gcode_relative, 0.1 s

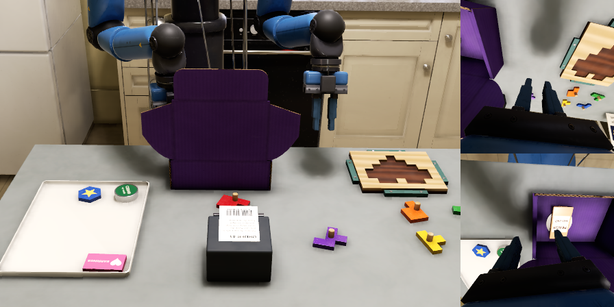R 306 -101 111, 5 4 -100, -4 100 3, 67. L 373 239 141, 34 -6 -94, 17 99 0, 24. Base. Camera 1508 -187 737, -86 16 -49, 17 98 1

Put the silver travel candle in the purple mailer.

T1 G91 G1 X-2.6 Y-23.4 Z-0.3 A0.3 B-1.2 C4.3 S67.1
